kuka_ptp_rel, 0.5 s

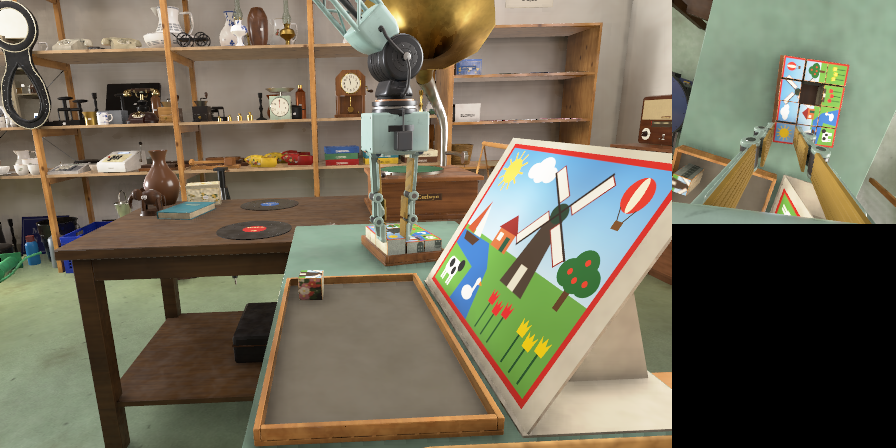R joints -17 54 82 1 44 -85, 903 269 75, 0 1 -100, 98 19 0, 39. Torso joints 152. Camera 760 -625 307, 2 97 -24, 100 -3 -3

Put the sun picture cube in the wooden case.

PTP_REL {A1 0.00, A2 0.14, A3 0.01, A4 0.00, A5 -0.15, A6 0.00}
GRIP(0.0)
